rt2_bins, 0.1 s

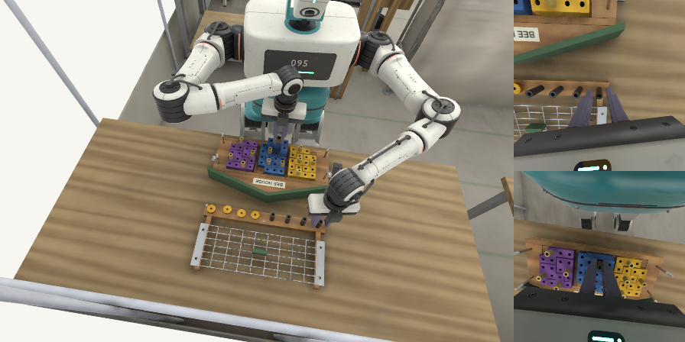R 250 -36 112, 0 0 -100, 11 99 0, 13. L 524 101 56, 0 0 -100, -7 100 0, 32. Base. Camera 826 -118 878, -50 1 -87, -4 100 4

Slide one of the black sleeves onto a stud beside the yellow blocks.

0 128 128 127 128 128 128 255 128 128 128 128 128 128 192 128 128 128
